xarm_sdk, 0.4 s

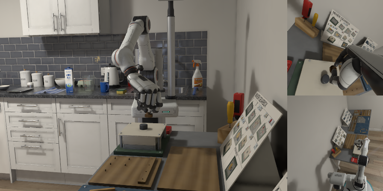R 667 11 159, 2 0 -100, 62 79 1, 4, tips 24 47 154, 25 82 157, 9 63 89, -15 60 80, -31 60 72. Base. Camera 1970 42 471, -98 -4 -17, -4 100 -2
arm.set_servo_cartesian([667.5, 11.0, 158.7, 179.2, 1.2, 142.0])
arm.set_gripper_position(26)
arm.move_thumb(24.4, 47.3, 154.5)
arm.move_index(25.5, 82.4, 156.9)
arm.move_middle(9.1, 63.2, 88.9)
arm.move_ring(-14.5, 60.1, 79.8)
arm.move_little(-31.5, 59.8, 72.2)
base.move(0.0, 0.0, 0.0)

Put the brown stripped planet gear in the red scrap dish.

arm.set_servo_cartesian([569.5, 30.0, 139.2, 180.1, 0.0, 147.7])
arm.set_gripper_position(0)
arm.move_thumb(25.5, 57.1, 150.3)
arm.move_index(26.9, 73.3, 152.5)
arm.move_middle(9.1, 63.2, 88.8)
arm.move_ring(-14.8, 60.4, 79.7)
arm.move_little(-30.9, 59.7, 72.0)
